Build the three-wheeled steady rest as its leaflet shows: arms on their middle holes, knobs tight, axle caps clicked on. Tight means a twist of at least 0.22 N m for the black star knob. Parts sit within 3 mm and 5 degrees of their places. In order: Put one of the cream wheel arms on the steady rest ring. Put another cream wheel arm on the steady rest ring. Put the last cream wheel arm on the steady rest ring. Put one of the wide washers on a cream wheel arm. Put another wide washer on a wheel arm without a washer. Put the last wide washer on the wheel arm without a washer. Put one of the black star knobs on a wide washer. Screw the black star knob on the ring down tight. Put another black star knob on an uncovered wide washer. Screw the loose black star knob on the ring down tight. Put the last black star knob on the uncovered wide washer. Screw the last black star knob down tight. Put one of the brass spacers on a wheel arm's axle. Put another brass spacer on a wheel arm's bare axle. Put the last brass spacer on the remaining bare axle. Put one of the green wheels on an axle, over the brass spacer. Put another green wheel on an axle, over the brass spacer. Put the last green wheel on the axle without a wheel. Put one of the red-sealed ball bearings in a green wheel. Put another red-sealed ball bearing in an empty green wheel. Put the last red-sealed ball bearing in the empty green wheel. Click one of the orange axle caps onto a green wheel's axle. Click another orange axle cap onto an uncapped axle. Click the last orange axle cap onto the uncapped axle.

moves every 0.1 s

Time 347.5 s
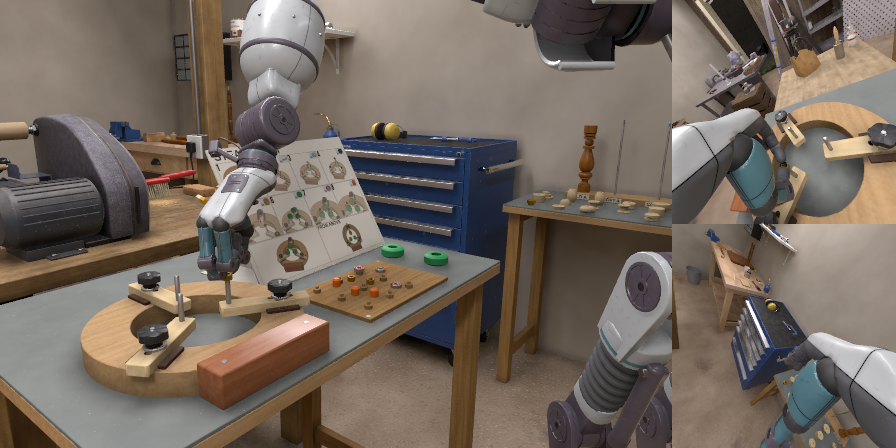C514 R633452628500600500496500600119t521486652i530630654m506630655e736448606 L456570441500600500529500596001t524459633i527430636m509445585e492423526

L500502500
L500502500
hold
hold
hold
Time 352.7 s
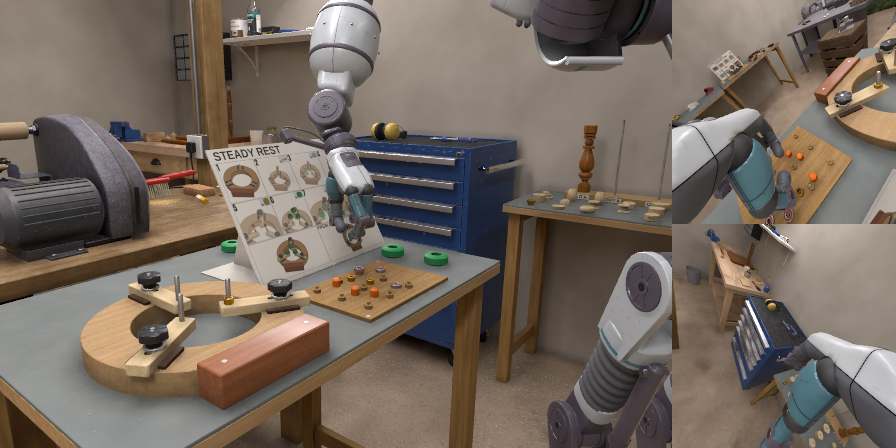C514 R633452628500600500496500600119t521486652i530630654m506630655e736448606 L505569494499600499450500587013t524466633i526418636m509445592e522416567

L505537512501494499500e470518478
L502531505e476518483
L501521502
L501513501
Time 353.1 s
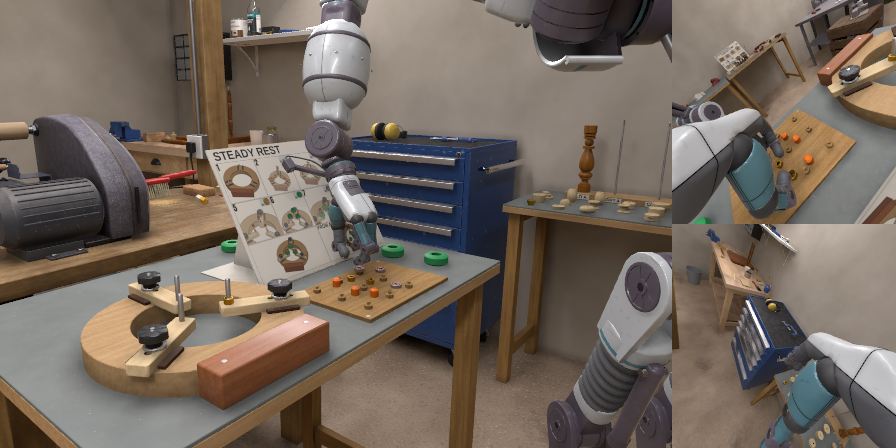C514 R632452628500600500496500600119t521486652i530630654m506630655e736448606 L506582497500600499446501584013t524466633i526418636m509445592e513424561

L501507502
L501504500
L500502499
hold
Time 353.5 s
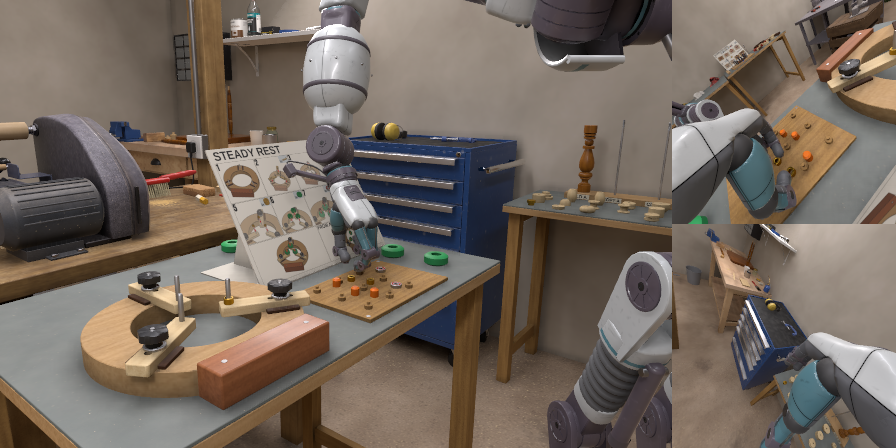C514 R633452628500600500496500600119t521486652i530630654m506630655e736448606 L506584497500600500446500584013t524466633i526418636m509445592e512426561

L499501500
hold
hold
hold
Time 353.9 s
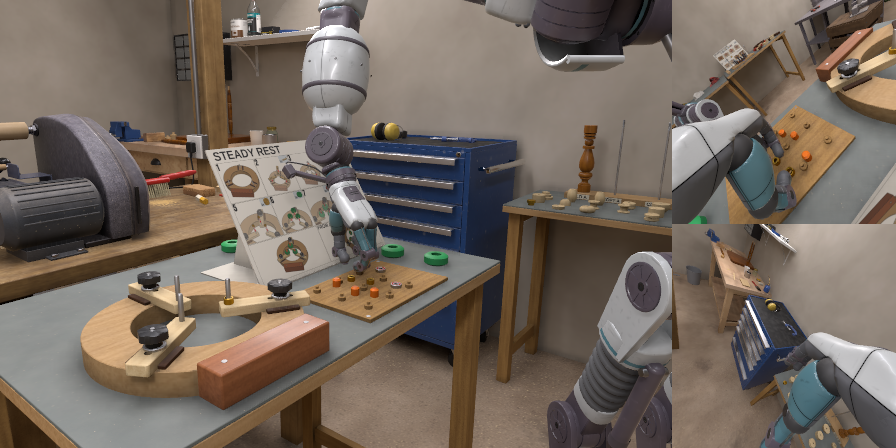C514 R633452628500600500496500600119t521486652i530630654m506630655e736448606 L506585497500600500446500584013t524466633i526418636m509445592e512426561

hold
hold
L501504500
L502508500
L502510499
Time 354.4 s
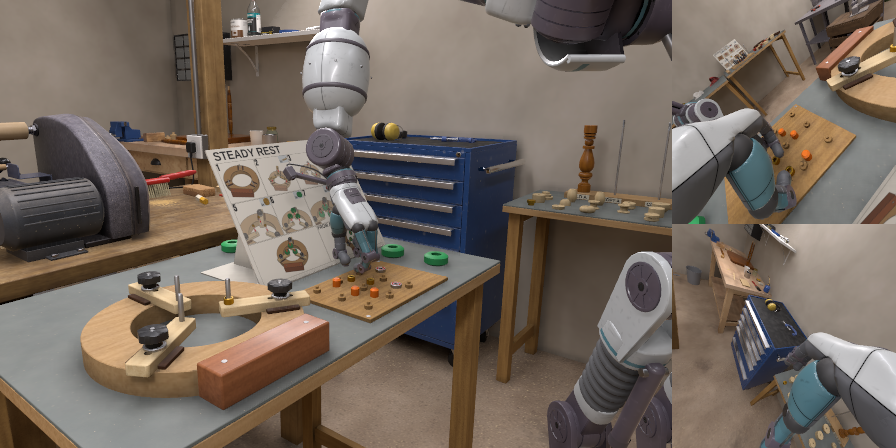C514 R633452628500600500496500600119t521486652i530630654m506630655e736448606 L506586497500600500446500584013t524466633i526418636m509445592e511427561

L500509500
L500508500
L500507500
L500506500
